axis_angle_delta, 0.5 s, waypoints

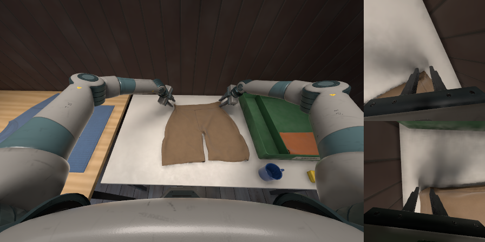R 791 -305 36, 35 25 -90, -93 4 -35, 36. L 790 72 36, 36 -25 -90, 81 -40 43, 36. Base. Head 0 54. Camera 130 -1 728, 58 0 -82, 0 -100 0

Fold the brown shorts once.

right position: 1.5 -1.1 1.2; rotation: 0.88 0.23 -0.42 0.3
left position: 1.6 1.4 1.2; rotation: 0.68 -0.15 -0.71 4.1
base: 0.0 0.0 0.0
